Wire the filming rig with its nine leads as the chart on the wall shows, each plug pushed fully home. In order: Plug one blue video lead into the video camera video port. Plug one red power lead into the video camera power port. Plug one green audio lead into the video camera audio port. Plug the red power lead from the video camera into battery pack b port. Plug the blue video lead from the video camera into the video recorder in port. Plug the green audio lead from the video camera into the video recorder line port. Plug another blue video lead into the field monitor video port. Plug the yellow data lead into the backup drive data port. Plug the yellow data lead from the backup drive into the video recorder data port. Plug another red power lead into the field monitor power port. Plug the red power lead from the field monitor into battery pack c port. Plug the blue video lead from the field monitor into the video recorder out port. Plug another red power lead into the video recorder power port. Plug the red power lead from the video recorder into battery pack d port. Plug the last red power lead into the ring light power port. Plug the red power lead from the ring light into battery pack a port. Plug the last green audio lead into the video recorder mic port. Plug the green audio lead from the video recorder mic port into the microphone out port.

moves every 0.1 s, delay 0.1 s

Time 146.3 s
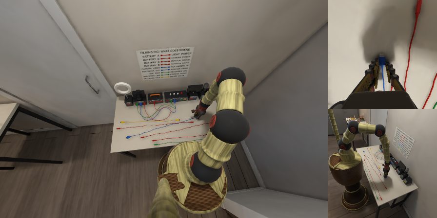C561 R585758367502600501529500404020e574590333 E494561

R500484499500499500500
R507472501500495500500
R517466501500490500500
R530470505500484500500
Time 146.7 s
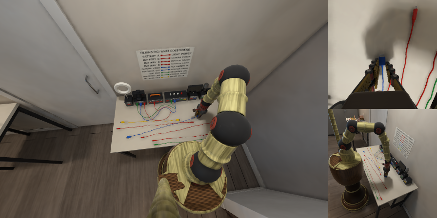C561 R587750367502600501534500406020e574585331 E494561

R539481506500478499500
R543489509499475499500
R541491512500474499500
R532491519500474499500
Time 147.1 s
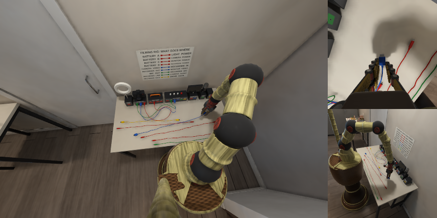C561 R603743371501600501562500421020e581580327 E494561

R520493525500475499500
R508495533500475499500
R498497537501475499500
R488499535501474499500
